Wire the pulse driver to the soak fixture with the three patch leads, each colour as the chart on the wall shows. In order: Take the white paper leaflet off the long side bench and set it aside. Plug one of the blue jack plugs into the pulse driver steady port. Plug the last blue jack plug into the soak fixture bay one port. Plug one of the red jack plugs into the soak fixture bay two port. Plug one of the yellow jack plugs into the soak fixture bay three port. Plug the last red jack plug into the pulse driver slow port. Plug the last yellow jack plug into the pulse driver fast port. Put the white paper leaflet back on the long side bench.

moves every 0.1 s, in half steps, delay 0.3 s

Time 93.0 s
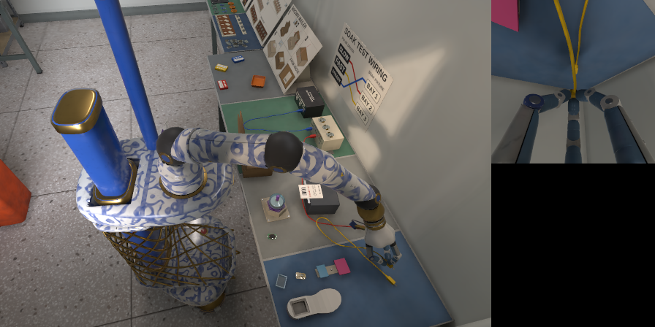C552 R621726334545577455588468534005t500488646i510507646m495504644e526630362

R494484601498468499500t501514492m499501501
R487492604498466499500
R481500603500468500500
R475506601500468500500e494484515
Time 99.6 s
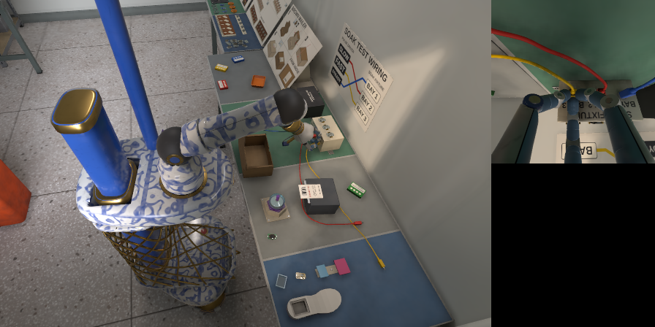C552 R585741466566573518513466593003t500487646i511506646m497501641e533633403

Rt500499500i501500500m501500498
Rt500498499i502500499m499501499
Rt500498499i502500499m498502500
R500496500t500495500i506502500m494504502
R494476499499500506500t500494501i506503500m491505504
R484454495497500512500t500496501i504502500m490506504
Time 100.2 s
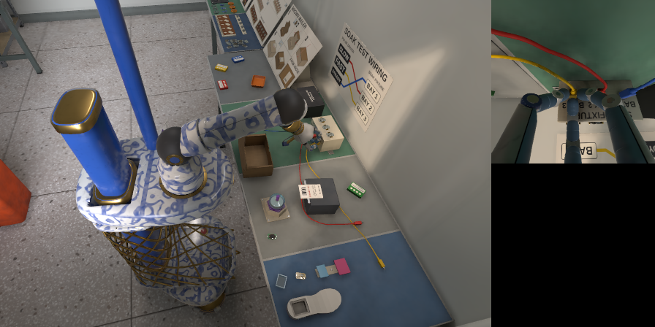C552 R585742466566573518513466593008t500485646i513508646m495502641e533633403

R480432486495496516500m492505503
R482418471496492519500m495503502
R499428434500480516500
R517450401503470511500m498501501
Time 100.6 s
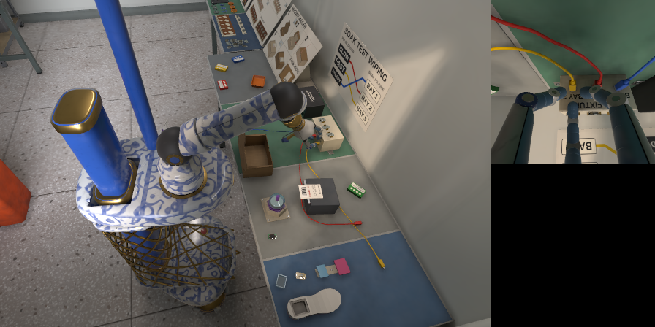C552 R583735465562577517515468593022t500479646i518510646m486508645e530628403

R523466395505468508500
R521476410504470505500
R518482418504472505500
R524474409505472503500
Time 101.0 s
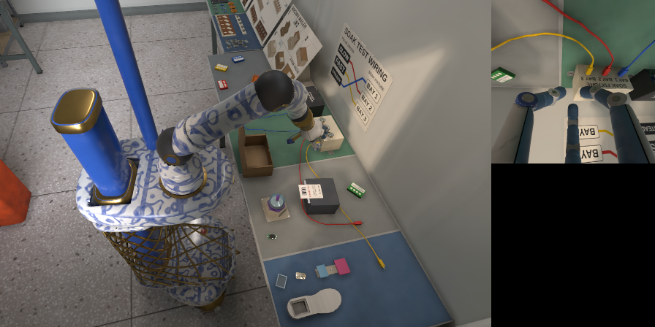C552 R583722450551582526503468595026t500479647i518510646m482510646e520611391

R527464400505468503500
R525466387505464508500
R528468377504462509500
R531480377503472506500
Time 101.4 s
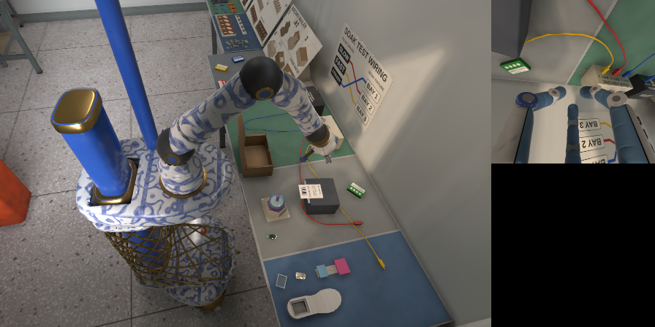C552 R588716432542582539483465592026t500479647i518510646m482510646e512603390

R534496380502484504500
R539520386503506499500e526538444
R546544395501532494500e521536445
R547562405500548488500
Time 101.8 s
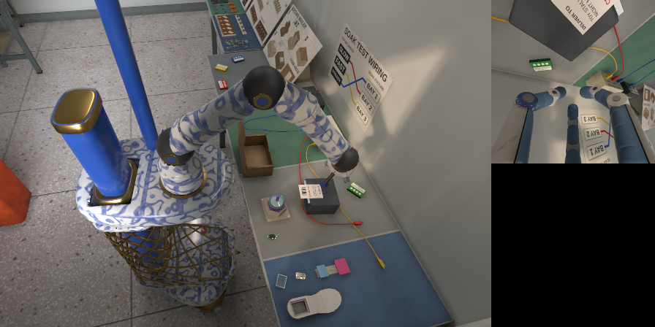C552 R594710406527583549465461585026t500479647i518510646m482510646e514605385

R549572413496556486500
R544580426495554488500
R535582444496544491500
R523576465496530495500
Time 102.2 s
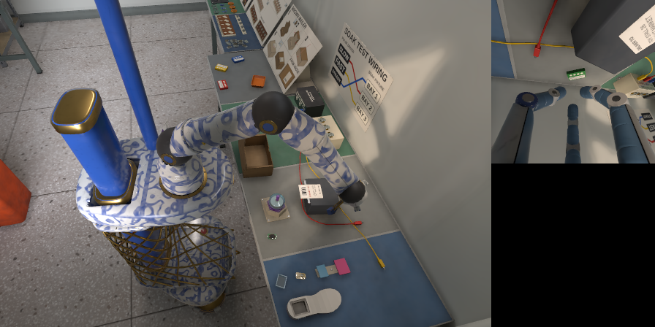C552 R604720384542580542483462591026t500479647i518510646m482510646e519613374

R514564485497516498500
R507542500
R503516502e501516482
R500502500e498506487
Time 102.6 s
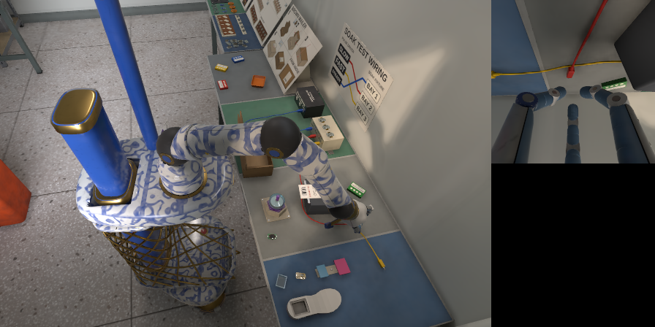C552 R611737372555579527506464593026t500479647i518510646m482510646e524623365

Re499502495
hold
hold
R504516505501502498500
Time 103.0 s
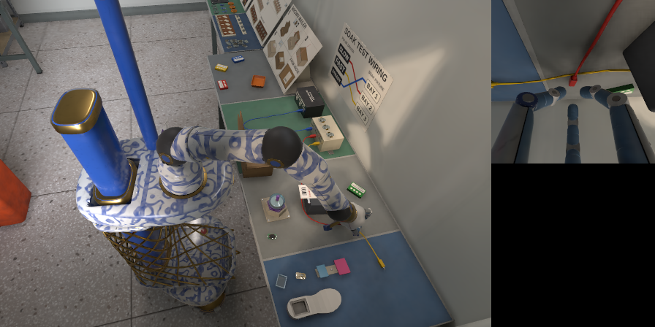C552 R611741372556579525507465593026t500479647i518510646m482510646e525628362

R507532509501504498500
R506534506502504501500
R502526504
R502514501500502500500
hold
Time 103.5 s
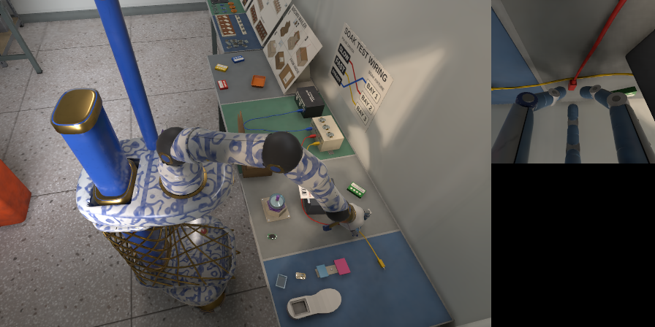C552 R612744373557578525509464593026t500479647i518510646m482510646e526631360

hold
hold
Rt500503501i496498500m504498500
R500502504t500507501i492496500
